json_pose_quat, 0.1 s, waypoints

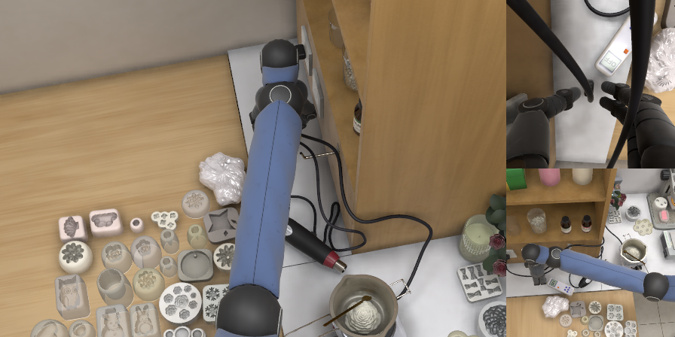R 1049 -537 69, 0 0 -100, -5 100 1, 33, tips 0 -28 177, 15 27 178, -15 27 178. Camera 48 -400 1677, 49 -3 -87, -17 -98 -6
{"arm": {"position": [1.049, -0.537, 0.069], "rotation": [0.001, 0.023, -1.000, -0.003], "gripper": 0.033, "thumb": [0.000, -0.028, 0.177], "index": [0.015, 0.027, 0.178], "middle": [-0.015, 0.027, 0.178]}}

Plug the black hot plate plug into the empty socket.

{"arm": {"position": [1.049, -0.538, 0.057], "gripper": 0.025, "thumb": [0.000, -0.024, 0.176], "index": [0.015, 0.024, 0.178], "middle": [-0.015, 0.024, 0.178]}}
